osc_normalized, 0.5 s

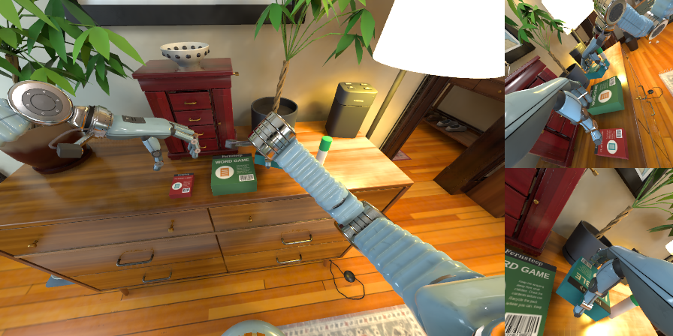R 566 -129 95, 8 -3 -100, 93 -36 8, 99, tips 16 32 129, 25 148 127, 7 148 127, -11 148 122, -28 144 106. L 512 152 138, 0 0 -100, -46 89 0, 84, tips 16 -39 127, 25 -139 127, 6 -139 127, -11 -140 122, -27 -143 106. Camera 127 -10 447, 72 -9 -69, -13 -99 0

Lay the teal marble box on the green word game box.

[-0.098, 0.673, 0.060, -0.007, -0.003, 0.485, -0.52, 0.000, 0.000, 0.000, 0.000, 0.000, 0.000, 0.000, 0.000, 0.000, 0.000, 0.000, 0.000, 0.000, 0.000, 0.000, 0.078, 0.100, -0.363, 0.005, -0.003, -0.564, -0.55, 0.000, 0.000, 0.000, 0.000, 0.000, 0.000, 0.000, 0.000, 0.000, 0.000, 0.000, 0.000, 0.000, 0.000, 0.000]
